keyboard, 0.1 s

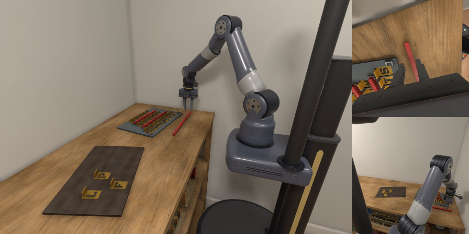R 80 414 1134, 1 100 -1, 95 -1 -32, 30. Base. Camera 468, 0 39 92, 100 -1 0

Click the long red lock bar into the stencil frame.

> a2 f1 s8
